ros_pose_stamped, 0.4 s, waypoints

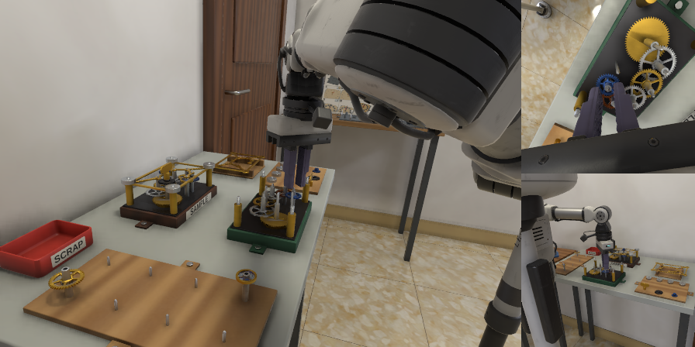R 563 -61 84, 0 0 -100, 71 71 0, 15. Base. Camera 470 513 294, 25 -91 -33, -96 -29 6
pose: {position: {x: 0.5628, y: -0.0606, z: 0.0839}, orientation: {x: 0.383, y: 0.924, z: 0.002, w: 0.000}}
gripper: {position: 0.0153}
base: {forward: 0.0000, left: 0.0000, turn_left: 0.000}

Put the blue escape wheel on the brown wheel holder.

pose: {position: {x: 0.5621, y: -0.0611, z: 0.0675}, orientation: {x: 0.383, y: 0.924, z: 0.002, w: 0.001}}
base: {forward: -0.0001, left: -0.0001, turn_left: 0.000}
